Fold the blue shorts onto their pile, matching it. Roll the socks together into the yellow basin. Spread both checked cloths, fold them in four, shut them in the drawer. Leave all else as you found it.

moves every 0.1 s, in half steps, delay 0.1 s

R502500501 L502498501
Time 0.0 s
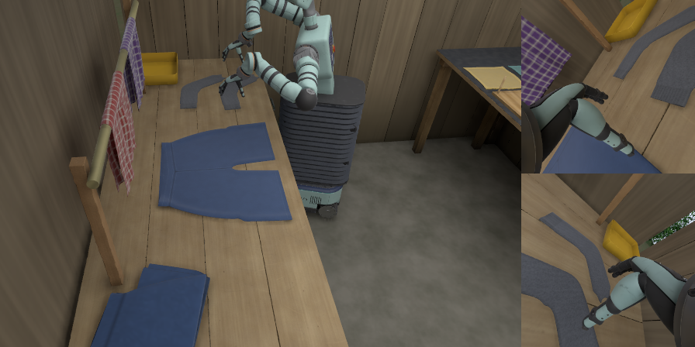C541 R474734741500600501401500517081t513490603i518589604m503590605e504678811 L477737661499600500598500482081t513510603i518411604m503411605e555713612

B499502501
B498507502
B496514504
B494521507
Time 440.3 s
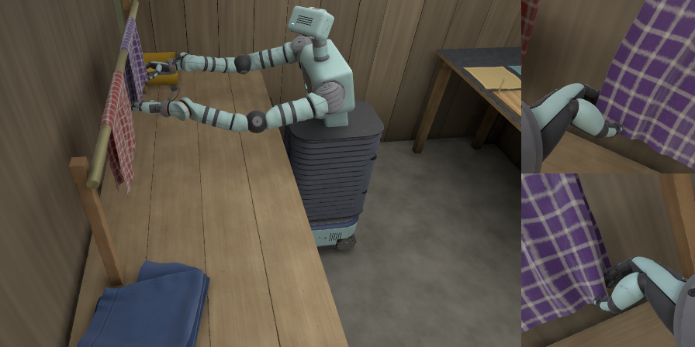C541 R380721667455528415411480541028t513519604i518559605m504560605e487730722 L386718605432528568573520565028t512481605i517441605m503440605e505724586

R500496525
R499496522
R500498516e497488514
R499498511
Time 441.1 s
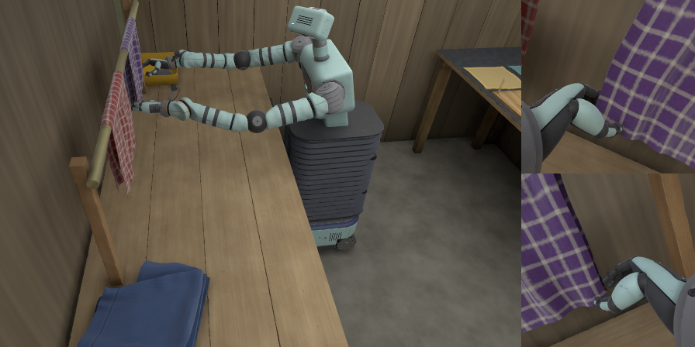C541 R377721673455528415411480541028t513519604i518559605m504560605e486725725 L386718605432528568573520565028t512481605i517441605m503440605e505724586

hold
hold
hold
hold
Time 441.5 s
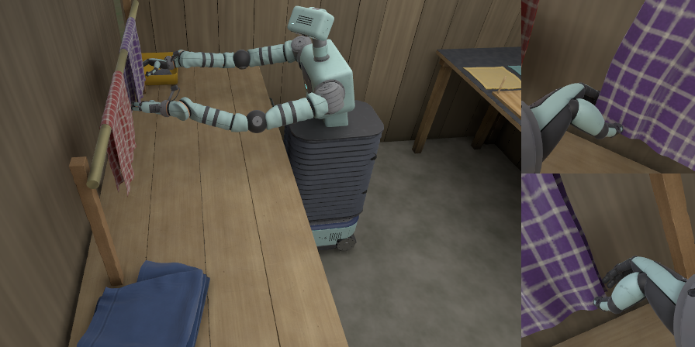C541 R377720673455528415411480541028t513519604i518559605m504560605e486725725 L386718605432528568573520565028t512481605i517441605m503440605e505724586

hold
hold
hold
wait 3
R505500496
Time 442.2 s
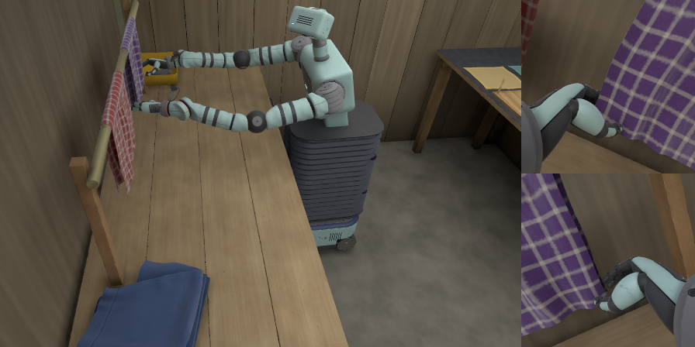C541 R377720673455528415411480541028t513519604i518559605m504560605e486725725 L386718605432528568573520565028t512481605i517441605m503440605e505724586

R505500491
R507500488
R508498486
R507500483
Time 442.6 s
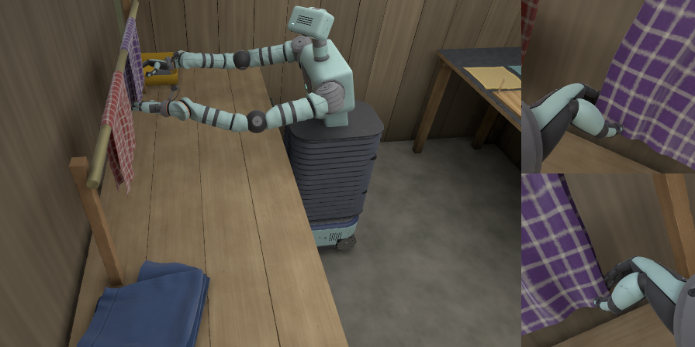C541 R377721671454528415411480541028t513519604i518559605m504560605e486725724 L386718605432528568573520565028t512481605i517441605m503440605e505724586

R507500483
R509500484
R510500485
R511500488
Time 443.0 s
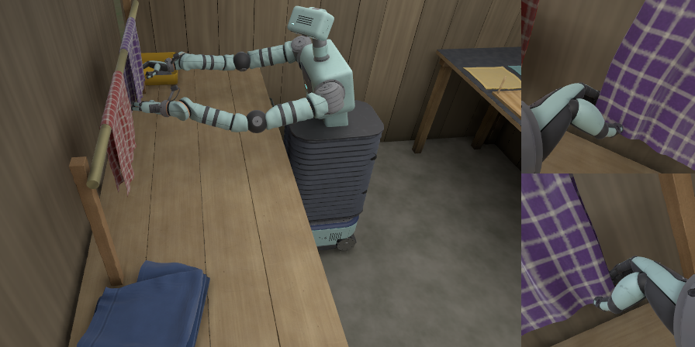C541 R378721667455528415411480541028t513519604i518559605m504560605e486727721 L386718605432528568573520565028t512481605i517441605m503440605e505724586

R509500491
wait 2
R504498500
hold
Rt500502500i500497500m500497500 Lt500496500i500503500m500503500
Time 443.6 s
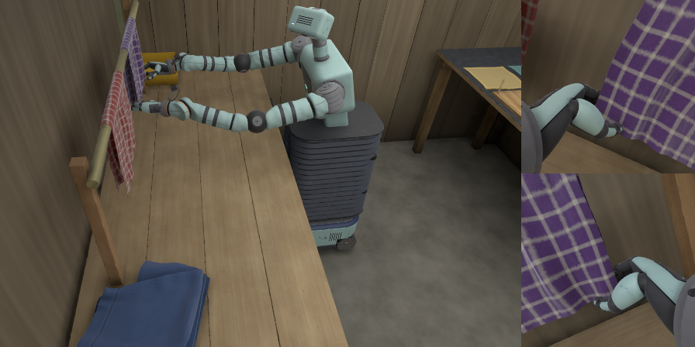C541 R379721666455528415411480541027t513519604i518559605m504560605e487728721 L386718605432528568573520565027t512481605i517441605m503441605e505724586

R504498502t500504500i500495500m500495500 Lt500494500i500505500m500505500
R501498503t500504500m500494500 L503498499t500494500i500505500m500506500
R501498503t500504500i500495500m500494500 L502498496t500495500i500506500m500506500
R503496504t500503500i500495500m500494500 Lt500495500i500506500m500506500
R503498504t500503501i500495500m500494500 L504498497t500495500i500506500m500506500
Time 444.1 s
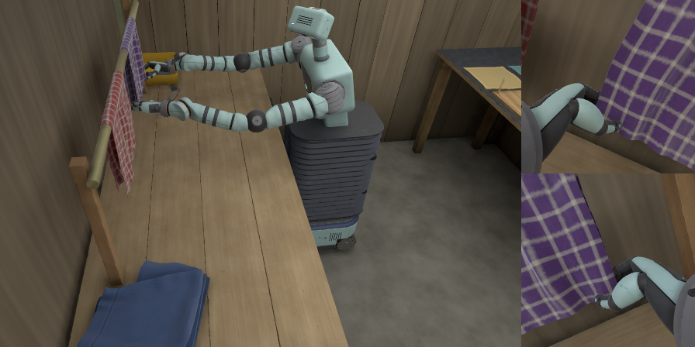C541 R379721666455528415411480541016t513524604i518553605m504553606e486727721 L386718604432528568573520565014t513474605i517447606m503448606e505723587

R501498503t500503501i500495500m500494500 L504496497t500495500i500506500m500506500
R501498503t500504500i500495500m500494500 L504496497t500495500i500506500m500506500
R503498504t500506500i500495500m500494500 L504498497t500494500i500506500m500506500
R503498504t500506500i500494500m500494500 L502498496t500494500i500507499m500506500
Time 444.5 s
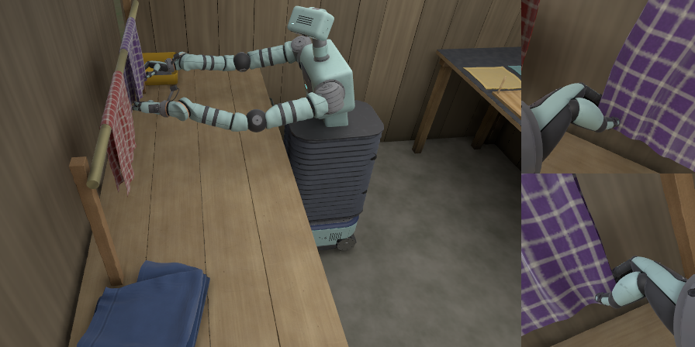C541 R378721667455528415411480541006t513528605i518547606m504545606e486727722 L386718603432528568573520565001t513468605i517454606m503455606e505723586

R503498504t500506499i500494499m500494499 L502496496t500493499i500507498m500506499
R501498503t500506499i500493498m500495499 L504496497t500492499i500505499m500504499
R501498503t500506499i500495498m500498499 L504498497t502480493i499512495m501508496
Rt501517494i499489496m501494496 Lt504466483i497521489m501513492
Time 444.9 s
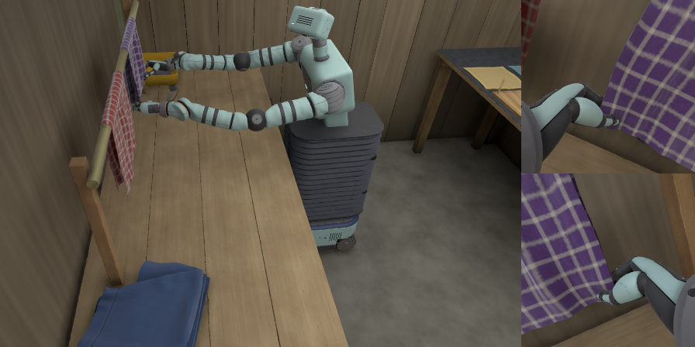C541 R378720668455528415411480541000t513530605i518543606m503541607e486726722 L385718603432528568573520565000t512468606i518457606m503457607e505722586

R504498500t503531485i497481490m501488493 L504498500t506455474i495528483m502519489
Rt505540476i496474485m501485491
hold
hold
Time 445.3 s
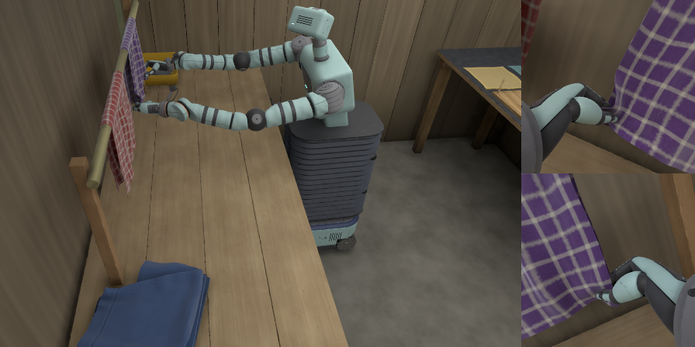C541 R378720668455528415411480541000t513530606i518541605m504541606e486726722 L385717602432528568573520565000t513463605i519458606m503461606e505722586

Rm501485491 Lm502514491
hold
hold
Ri496475485
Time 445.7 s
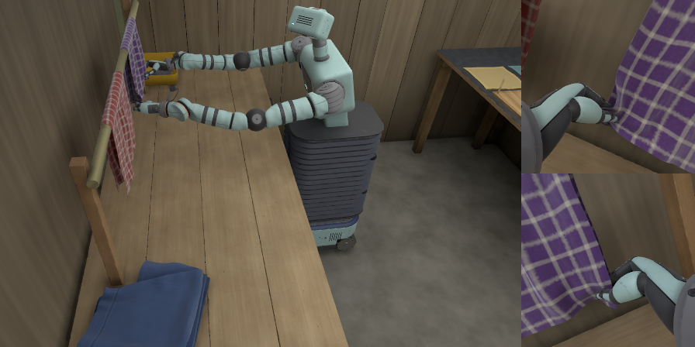C541 R378720668455528415411480541000t514531605i518542605m504539605e486726722 L385718602432528568573520565000t513463605i519458606m503461606e505722586

Rt505540476
hold
hold
hold
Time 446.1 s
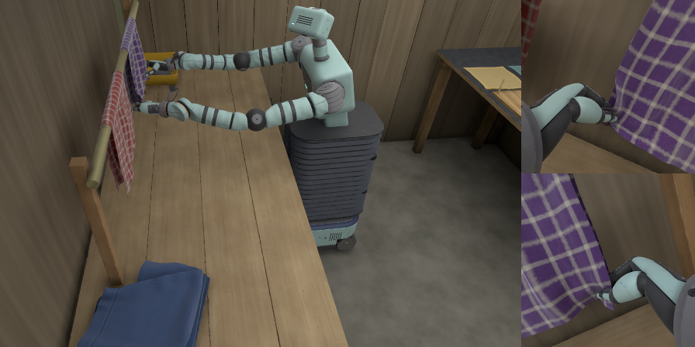C541 R378720668455528415411480541000t514530605i518542605m504539605e486726722 L385718602432528568573520565000t513463605i519458606m503461606e505722586

hold
hold
R511496501501500498500 L512498502501500498500
R517494502 L520496504
R526492503499500497500 L528494504499500497500e514528475
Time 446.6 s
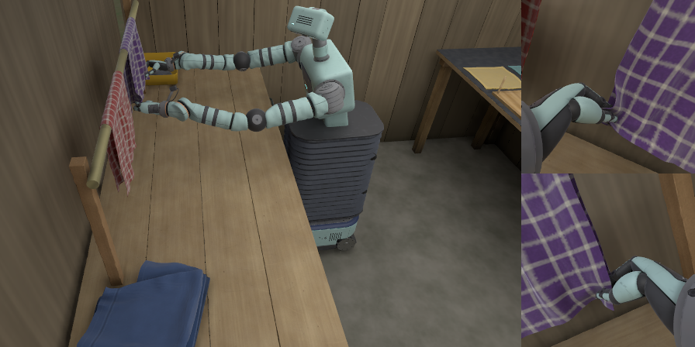C541 R379720668455529416411481541000t514530605i518542605m504539605e487727723 L386717603432528568573519565000t513463605i519458606m503461606e506725585

R532490504500500496500 L534494505500500496500e517530473
R533490507500500496500 L538494505500500496500
R535490508500500496500 L538492505500500496500
R533490507500500496500 L537492504502500496500
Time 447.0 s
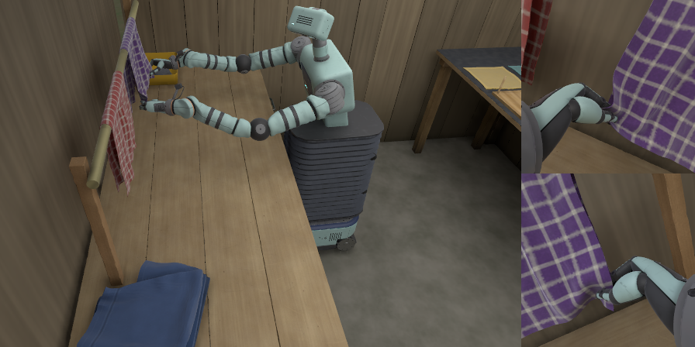C541 R385718669455530416411483541000t514530605i518542605m504539605e489733728 L393716603433530567573517566000t513463605i519458606m503461606e510732579

R531490506500500496500 L536494506502502496500
R534490505500498496500 L536494506500502496500
R532490504502498496500 L534494505500500496500
R525490505502500496500 L528494504500500496500
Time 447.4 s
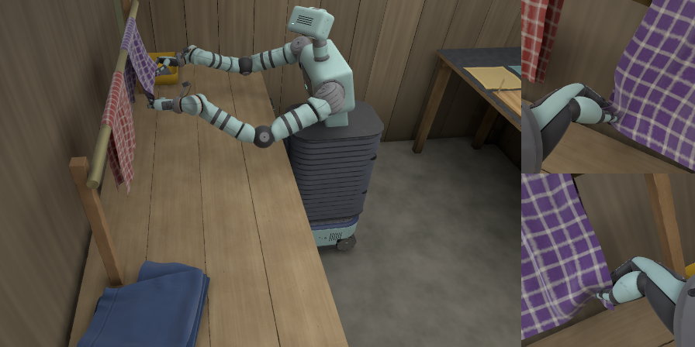C541 R392716670457532416410486541000t514530605i518542605m504539605e491737731 L401715604434532568574514566000t513463605i519458606m503461606e513737576

R519494503 L521496503
R511498501
hold
R503498499
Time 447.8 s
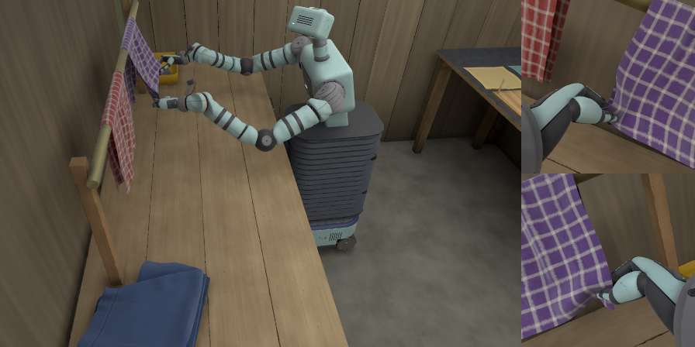C541 R394715671457533416410487541000t514530605i518542605m504539605e491738732 L404714605434533568574513566000t513463605i519457606m503461606e514738575

hold
hold
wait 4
R512502502500500496500 L511502501500500496500
R523504504500500491500 L521506503502500492500
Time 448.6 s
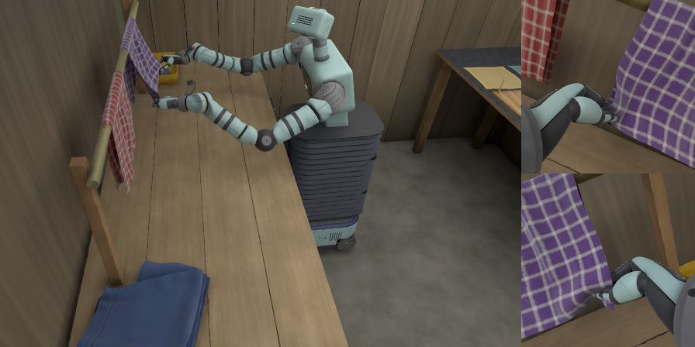C541 R395716671457534416410489541000t514530605i518542605m504539605e492738733 L405715605435534568574512566000t513463605i519457606m503461606e515738575

R534508505501500489500 L534508505502500488500
R540512506503498486500e508508523 L543512505502502485500
R543512505502498483500e508504523 L545514505502502483500
R544514508502500483500 L545514505502500483500
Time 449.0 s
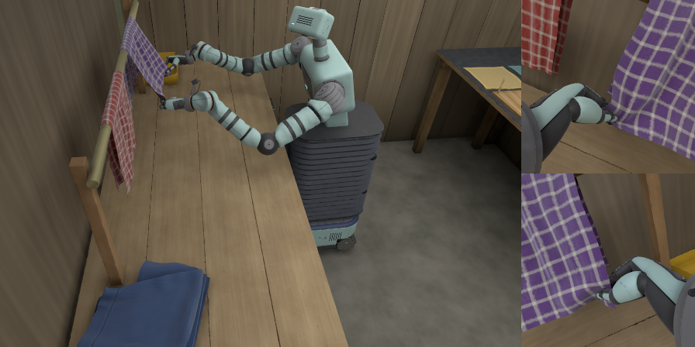C541 R403718672462539416409498541000t514530605i518542605m504539605e493740737 L413718606439539569575503566000t513463605i519457606m503461606e518742573

R544514508502500483500 L545516505502500483500
R545514506502500483500 L545516506502502483500
R543516505503500481500 L542516507502502480500
R543516505503498481500 L542516507502500480500
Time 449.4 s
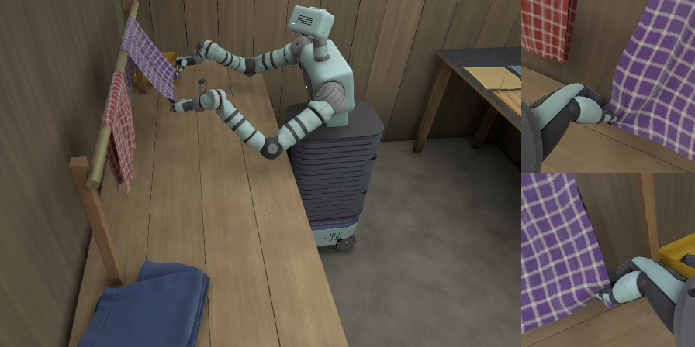C541 R413722674466545417409509542000t514530605i518542605m504539605e496743740 L422721607444545569575491566000t513462605i519457606m503462606e521745570

R542516507502498483500 L543518505502500483500
R542518507504500484500 L543518505502502485500
R542518507503500486500 L543518505502502485500
R543518505502498485500 L543520505502500485500
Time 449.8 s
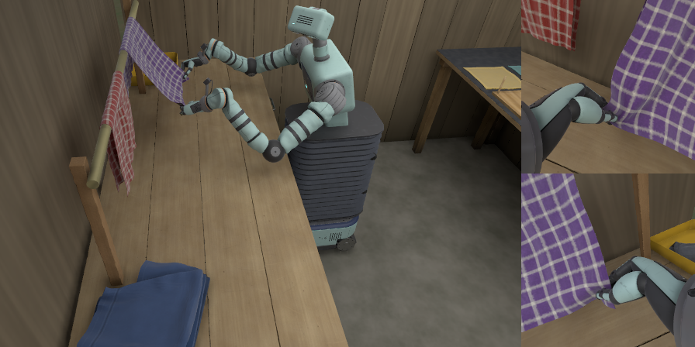C541 R422726675472551418411519542000t514530605i518542605m504539605e498744744 L432726608450551570573481566000t513462605i519457606m503462605e524747568

R541520504502498485500 L542520507502500485500
R540522506503500486500 L542520507503500486500
R542520507502500488500 L542520507503502486500
R542520507502500488500 L543522505502502485500
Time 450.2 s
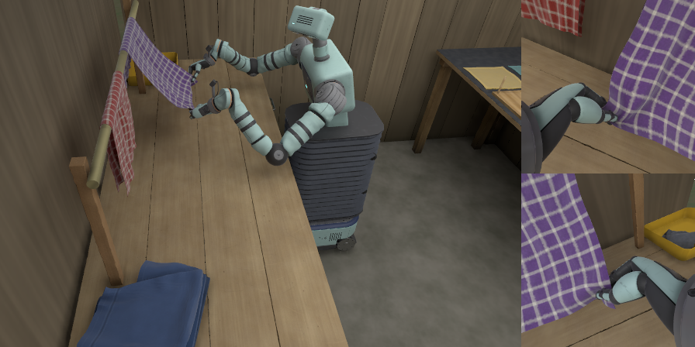C541 R431731676478554419413527542000t514530605i518542605m504539605e500746747 L441731609455554571571473565000t513462605i519457606m503462605e527750566

R540522506503500486500 L541522504501500487500
R540524506503498486500 L540522506501500487500
R540524506503498486500 L540522506502502485500
R540524506502500485500 L540524506503502486500
